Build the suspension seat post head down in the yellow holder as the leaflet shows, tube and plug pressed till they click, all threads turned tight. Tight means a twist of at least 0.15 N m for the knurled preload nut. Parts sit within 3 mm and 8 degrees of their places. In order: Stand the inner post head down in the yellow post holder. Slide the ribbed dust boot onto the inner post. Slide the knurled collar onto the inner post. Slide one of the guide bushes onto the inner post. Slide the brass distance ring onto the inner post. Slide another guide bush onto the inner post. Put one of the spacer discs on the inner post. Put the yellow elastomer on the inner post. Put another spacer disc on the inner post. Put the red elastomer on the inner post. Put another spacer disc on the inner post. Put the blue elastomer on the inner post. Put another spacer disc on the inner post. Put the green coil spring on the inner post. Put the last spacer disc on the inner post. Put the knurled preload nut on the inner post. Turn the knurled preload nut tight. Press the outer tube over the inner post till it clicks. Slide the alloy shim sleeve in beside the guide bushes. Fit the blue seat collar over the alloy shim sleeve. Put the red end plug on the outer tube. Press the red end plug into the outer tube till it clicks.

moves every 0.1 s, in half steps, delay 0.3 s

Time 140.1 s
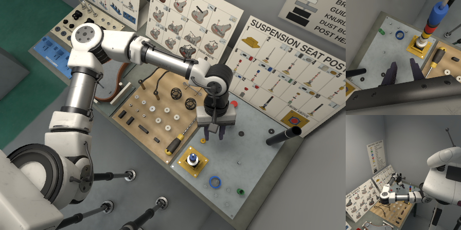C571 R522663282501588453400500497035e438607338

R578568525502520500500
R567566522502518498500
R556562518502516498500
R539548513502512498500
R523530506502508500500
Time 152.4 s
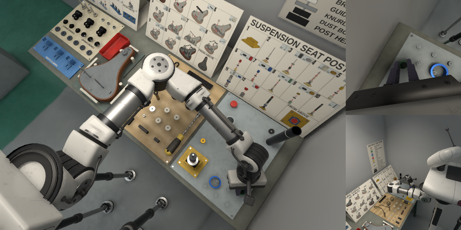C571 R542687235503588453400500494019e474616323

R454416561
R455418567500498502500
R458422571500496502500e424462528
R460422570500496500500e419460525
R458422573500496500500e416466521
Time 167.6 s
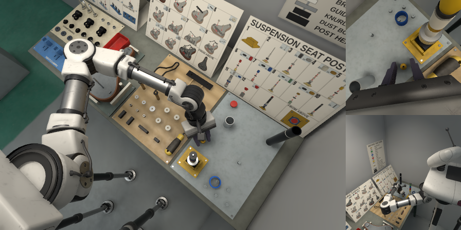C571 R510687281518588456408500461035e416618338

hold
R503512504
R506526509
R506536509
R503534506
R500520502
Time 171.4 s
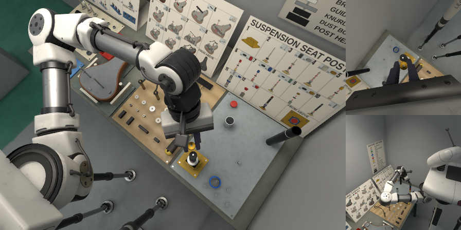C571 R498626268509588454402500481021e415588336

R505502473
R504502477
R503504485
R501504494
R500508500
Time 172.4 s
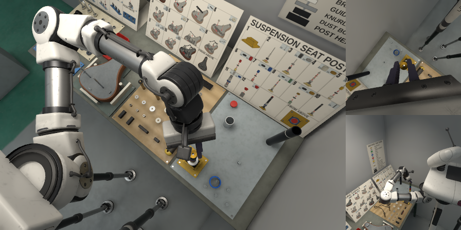C571 R499628262509588454402500481021e418588337

R500502500500516500500
R498502500500530500500
R498502500500538500500
R498502500502540500500
R498502498502540500500
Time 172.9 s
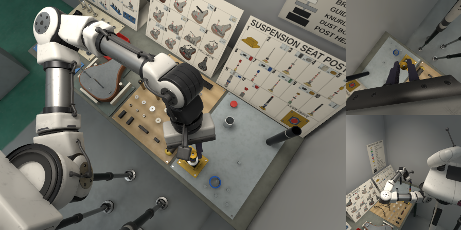C571 R499629262506588453401500488021e421590337

R498504500500540500500
R498502500500540500500e542510498
R498502500500540500500
R498504500502540500500
R498504500500540500500
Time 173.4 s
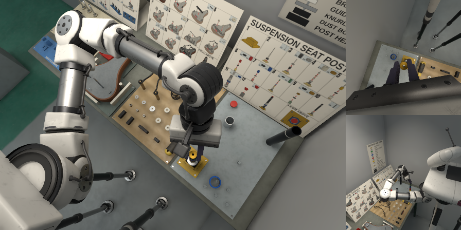C571 R499629262490588454402500522021e431594338

R498504500500540500500
R498502500500538500500
R500502500502526500500
hold
hold
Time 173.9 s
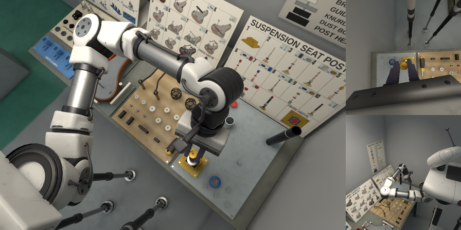C571 R498629262475588460416500554021e442596336

hold
R500504500500500500510
R500504500500500500508
hold
hold
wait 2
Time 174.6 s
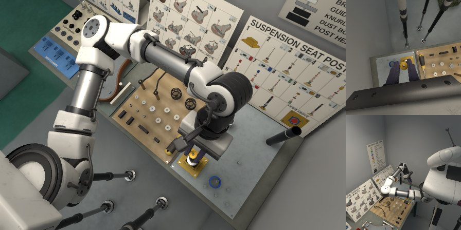C571 R498629263472588463421500561021e444596336

R500498500502498500500
R500498500506496497500
R502500500511494492500
R502500502516492487500e484468499
R502500502521488484500
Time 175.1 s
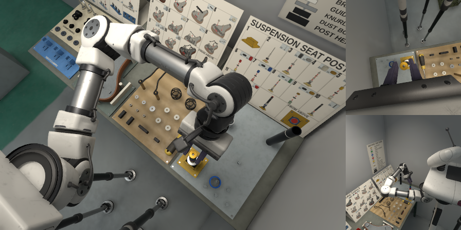C571 R498629262472589463420500560029e443596336

R501500504527486481500
R502500502531484480500
R503502504531484482500
R503502504530486484500
R503500504526488485500
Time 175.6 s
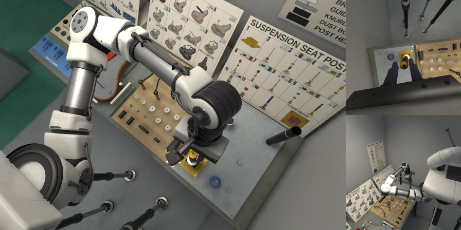C571 R498629263487597478415500552029e440585335

R500500502521468490500e506474491
R500500500509432496500e501482494
R500500500502404500500
R500500500498394500500e493484493
R500500500498416500500
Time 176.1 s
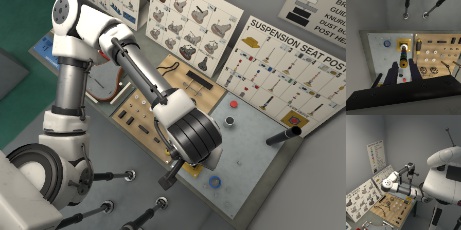C571 R499629264500600500406500533029e440576332

R500500500498456500500
R500500502
hold
R500500500500500500471
hold
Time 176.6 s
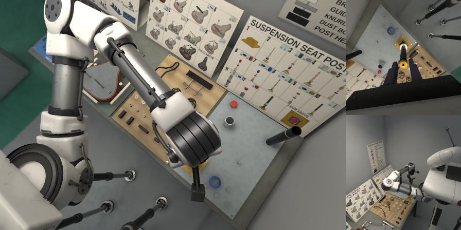C571 R499629264500600500405499469029e438572330

hold
hold
hold
hold
R500500500500526500500
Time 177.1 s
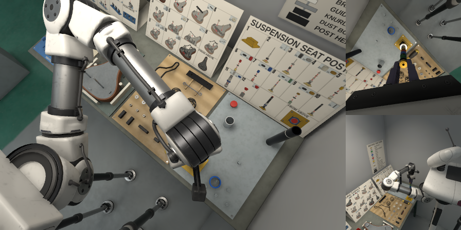C571 R499629264500600500405500469020e438572330

R500500500502568500500
R500500500502600500500
R500500500500612500500
R500500500500614500500
R500500500502614500500e515530505
R500500500502614500500e508512501
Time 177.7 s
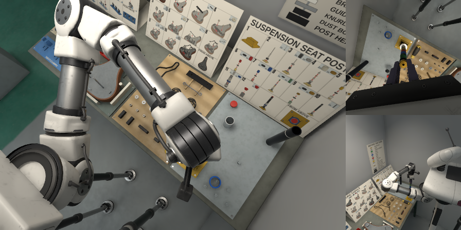C571 R499629264500600500402500518019e443582333

R500500500502614500500e498496500
R500500500500616500500e498500500
R500500500500616500500e498498500
R500500500500616500500e502504500
R500500498502614500500e504506501
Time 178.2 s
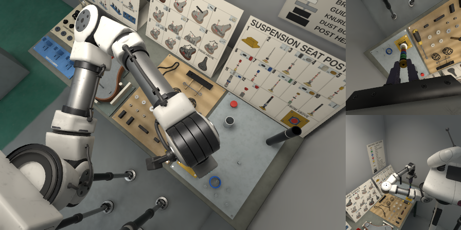C571 R499629264500600500463500593019e445586334

R500500498502614500500e500498500
R500500500500614500500e500502500
R500500500500616500500e496494499
R500500500500616500500e502508502
R500500500502614500500e500502502
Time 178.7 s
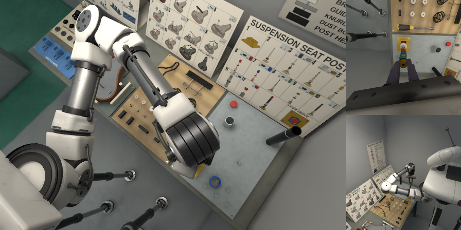C571 R499629264500600500559500581019e445587334

R502500500502614500500e500500502
R502500500500614500500e498496500
R500500500500616498500e494494499
R500500500500616498500e498502500
R500500500500614498500e494498501
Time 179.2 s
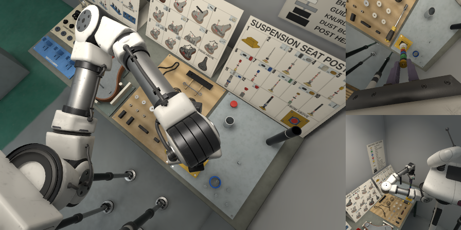C571 R499629264499600500600501493019e445587334

R502500500500614500500e504510501
R500500500500614500500e500502500
R500500500500616498500e498502500
R500500500500616498500e498502500
R500500500500616498500e510522500
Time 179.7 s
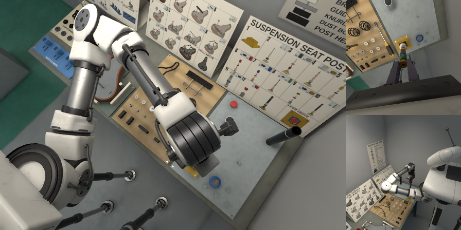C571 R499630264499600500547500412019e446587334

R500500500502614500500
R500500500502590500500
R500500500500548500500
hold
hold
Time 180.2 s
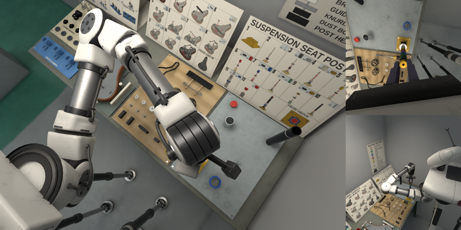C571 R499630264500600500451500413019e448594335

hold
R500500500500500500510
hold
hold
hold
hold
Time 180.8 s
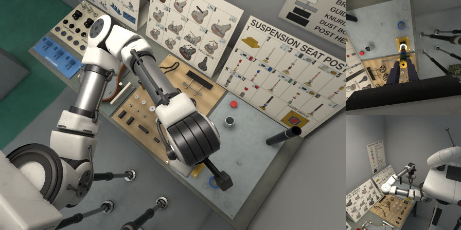C571 R499630264500600500441500419024e449595335

hold
R500500500500476500500e490480500
R500500500500434500500
R500500500500400500500e475446496
R500500500500386500500
R500500500500384500500e472440491
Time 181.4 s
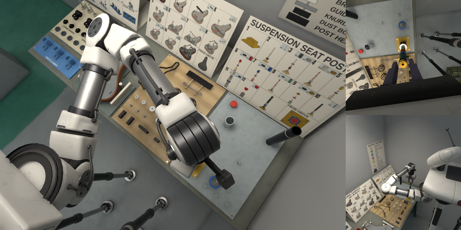C571 R499630264500600500458500409029e447592334

R500500498498386498500e469440487
R500500500498386498500
R500498500498386500500e486472492
R500500500500386500500e498492498
R502500500500386500500e500496500
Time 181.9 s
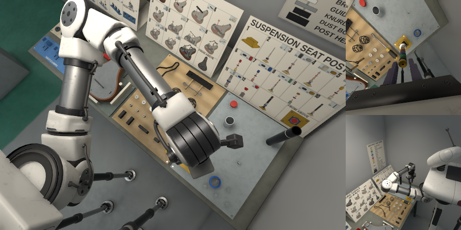C571 R499630264500600500554500416029e440577332

R500500500500386500500e500498500
R500500500498384500500e498496498
R500500500498386500500e500502500
R500500500500386500500e505510503
R500500500500386500500e502504502
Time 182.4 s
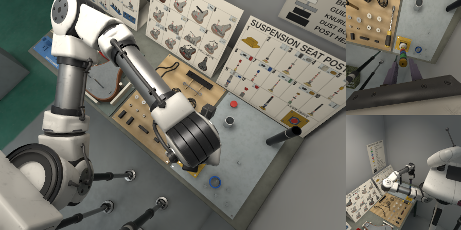C571 R499630264500600500600500501029e440575332

R500500500500384500500e502502502
R500500500498384500500e500500500
R500500500498386500500e498498500
R500500500500386500500e500502502
R500500500500386500500e500496498
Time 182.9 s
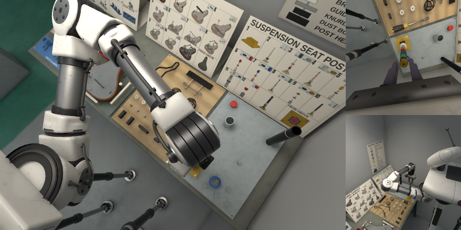C571 R499630264500600500552500585029e440576332

R500500500498386500500e500502500
R500500500498386500500e498498500
R500500500500386500500e500494498
R500500500500384500500e500500500
R500500500500384500500e498494498
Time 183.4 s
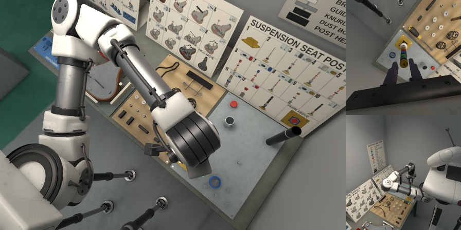C571 R499630264500600500456500590029e440576332

R500500500498386498500e498502500
R500500500498386500500
R500500500498386500500e493490497
R500500500500408500500e498494498
R500500500500452498500
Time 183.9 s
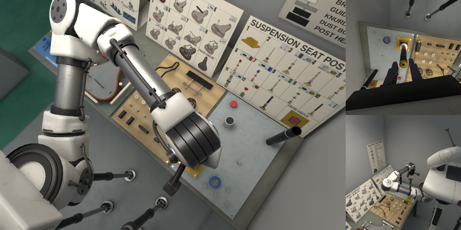C571 R499630264500600500401500511029e439574331

R500500500
hold
R500500500500500500471
hold
R500500500
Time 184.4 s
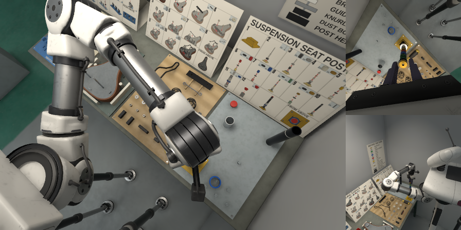C571 R499630264500600500405500469029e439573331

hold
hold
hold
R500500500500526500500
R500500500500568500500
R500500500500600502500
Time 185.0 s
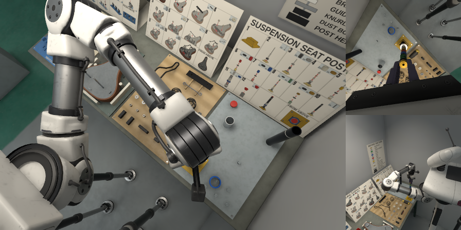C571 R499630264500600500405500469020e439573331

R500500500502612502500
R500500500502614500500
R500500500502616500500e513530506
R500500500500616500500e504510501
R500500500500614500500e496492499
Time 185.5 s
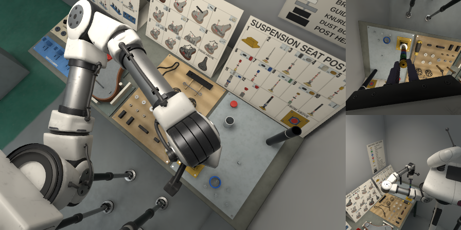C571 R499630264500600500412500547020e445586334

R500500500500614500500e496496501
R500500500502614500500e500498500
R500500500502614500500e502506502
R500500500502614500500e502506502
R500500500500616500500e498496498
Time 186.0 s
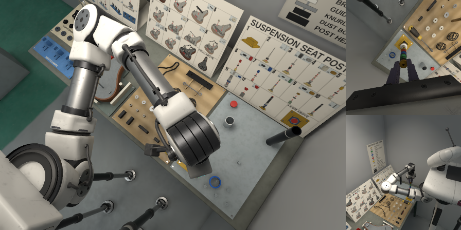C571 R499630264500600500493500600019e445587334

R500500500502616500500e500498500
R500500500502614500500e500494498
R500500500502614500500e504508501
R500500500500616500500e500502500
R500500500500616500500e498498500
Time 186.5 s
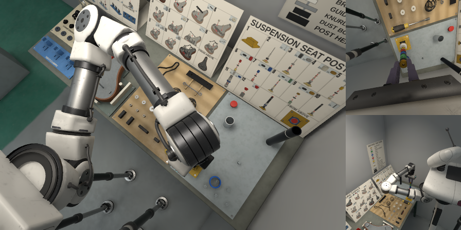C571 R499630264500600500581500559019e445587334

R500500500500614500500e498498500
R500500500500614498500e496496499
R500500500500616498500e502508500
R500500500502616498500e500502500
R502500498502614500500e506506501
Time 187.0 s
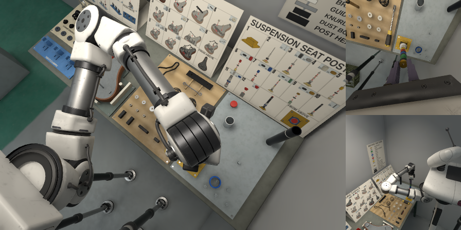C571 R499630264500600500593500463019e445587334

R500500500500614500500e498494498
R500500500500614500500e496496501
R500500500500616500500e498498500
R500500500500616500500e511522502
R500500500500614500500
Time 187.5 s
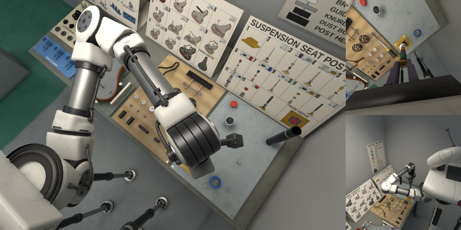C571 R499630264500600500518500402019e445587334

R500500500500590500500e521542502
R500500500500548500500
hold
hold
hold
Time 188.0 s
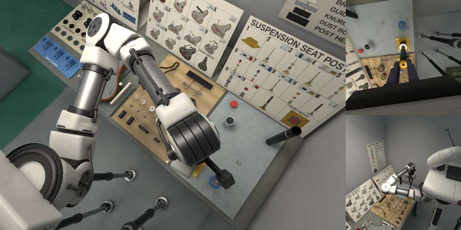C571 R499630264500600500441500419019e448594335

R500500500500500500510
hold
hold
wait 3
R500500500500476500500
R500500500500432500500e485466497
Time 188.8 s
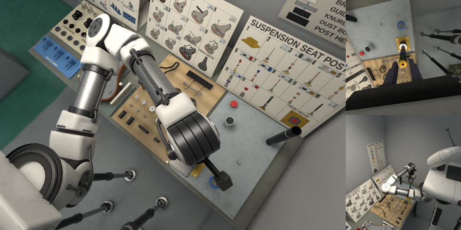C571 R499630264500600500441500420029e448594335

R500500500500400500500
R500500500500388500500e474442492
R500500500500386500500
R500500500500384498500e469436487
R500500500498384498500
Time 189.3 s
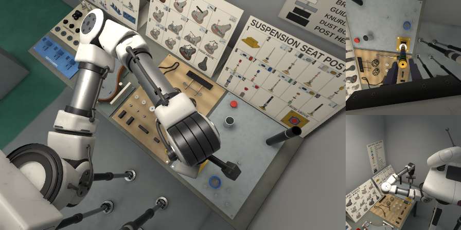C571 R499630264500600500486500401029e445586334

R500500500498386500500e484470493
R500500500498386500500e497492496
R502500500500386500500e500496500
R500500500500384500500e502502500
R500500500500384500500e498496500
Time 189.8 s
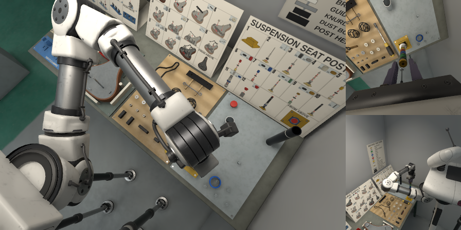C571 R499630264500600500577500436029e440576332

R500500500498386500500e500500500
R500500500498386500500e504508501
R500500500500386500500e502504502
R500500500500386500500e502502500
R500500500500384500500e500498500
